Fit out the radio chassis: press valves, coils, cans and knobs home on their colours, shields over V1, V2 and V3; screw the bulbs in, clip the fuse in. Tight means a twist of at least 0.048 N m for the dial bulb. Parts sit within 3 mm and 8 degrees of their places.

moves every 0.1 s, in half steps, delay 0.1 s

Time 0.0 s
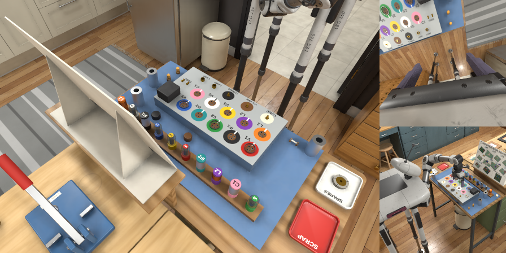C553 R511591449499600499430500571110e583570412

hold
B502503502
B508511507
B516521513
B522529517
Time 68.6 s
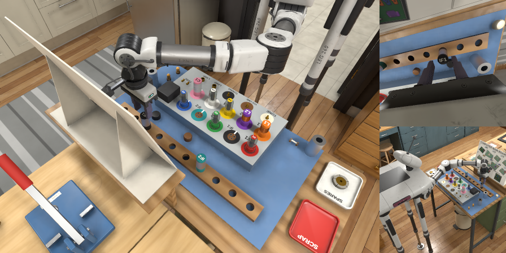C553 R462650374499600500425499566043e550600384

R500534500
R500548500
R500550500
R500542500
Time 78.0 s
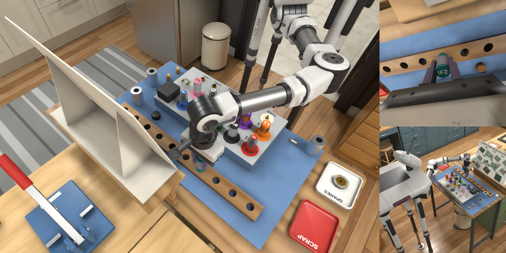C553 R507662335500600499425500566028e587608374

R501458506
R500438526
R499432550
R498448577
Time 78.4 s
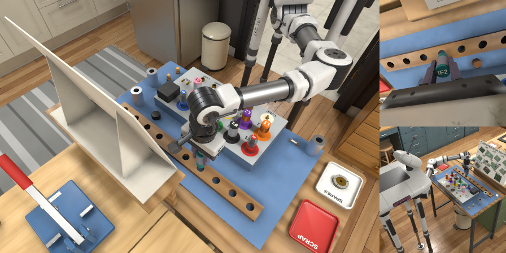C553 R507653338499600499425500566028e589602375

R498476600
R499494613503500500500
R499498616
R499500613
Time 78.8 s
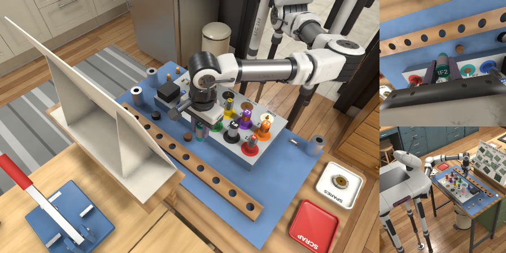C553 R506648356499600499425500566028e593600376

R497500604
R498500577501498498500
R499500550
R499502524
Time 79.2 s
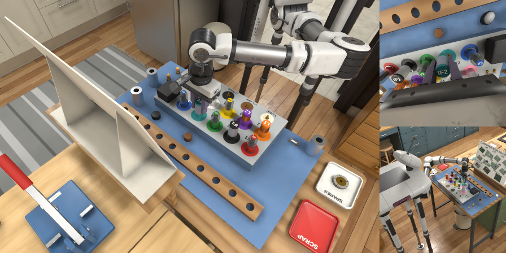C553 R506648377500600499425500566028e595598376

hold
R500500500
R500500500
R500502500
R500514500
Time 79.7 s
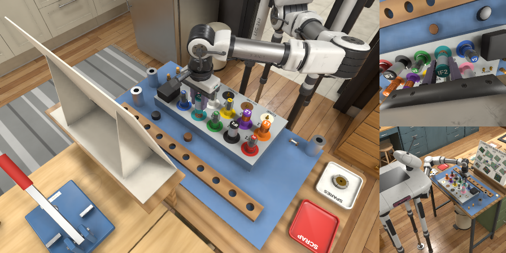C553 R506648380500600500425500566028e594598376

R500526500
R500532500500502500500
R500530500
R500528500
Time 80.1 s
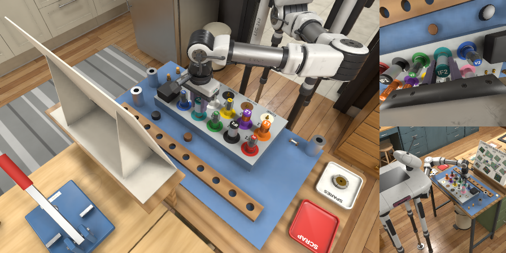C553 R506652380500600500425500566028e595600376

R500528500
R500530500
hold
hold
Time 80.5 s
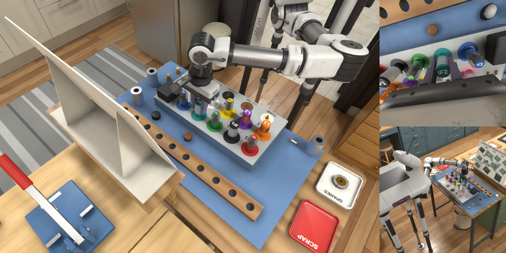C553 R506653380499600499425500566028e595601376

R500514497
R500502497501500498515
R500498497
hold
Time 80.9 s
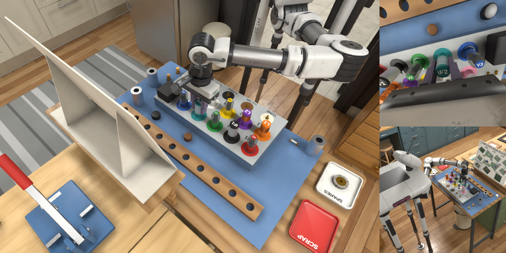C553 R506654380499600499425500566028e595601376

hold
hold
hold
hold
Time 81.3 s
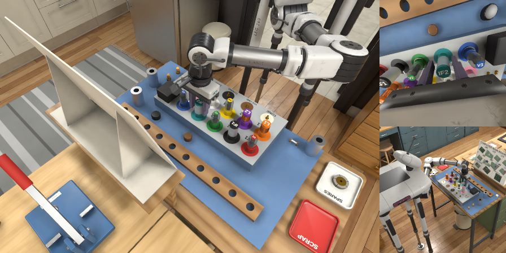C553 R506653380500600499425500566043e595601376

hold
R500480500
R500456500
R495438494500506500500
R489436481500512500500
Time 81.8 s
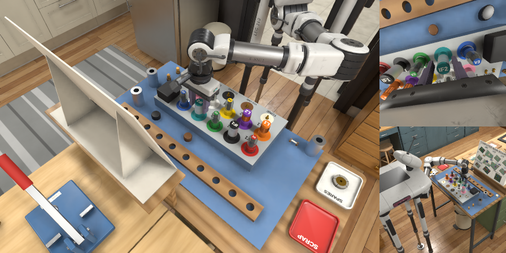C553 R506647380500600499425500567043e594597376

R478466463500524500500
R468504450500534500500
R466548443500536500500
R468576447500534500500
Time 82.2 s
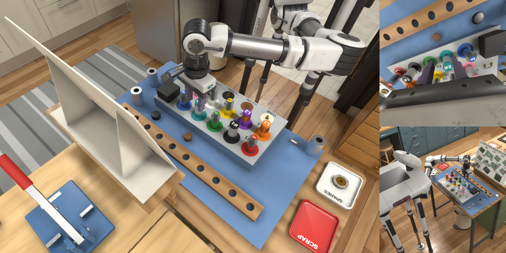C553 R502642373500600500437500577043e590597376

R478592463500524500500
R488592480499514502500
R495574494
R498550499
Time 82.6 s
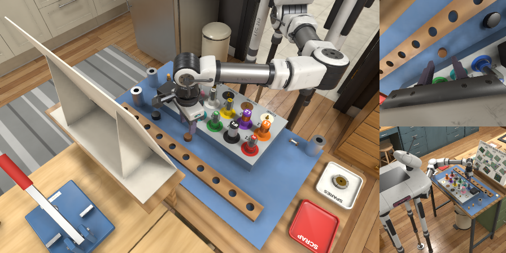C553 R497661365500600500452500588043e585609374

R500526500
hold
hold
hold
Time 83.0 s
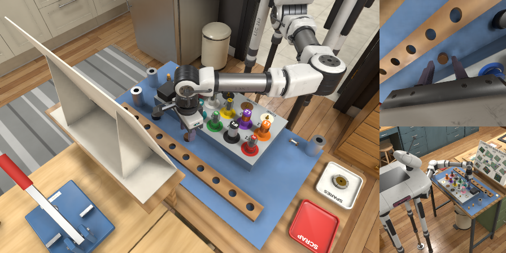C553 R497666364499600500452500588043e585610374

R500514500
R502530501
R502534501
R500526500
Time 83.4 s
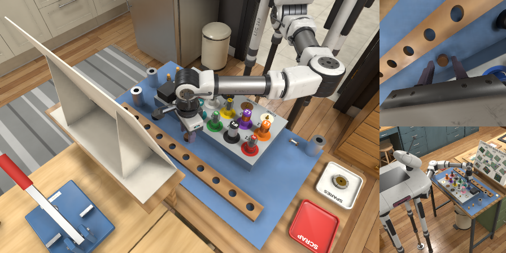C553 R497671365499600500452500588043e586612374

R500514500
hold
hold
R500500500500500500460
R500500500500500500460
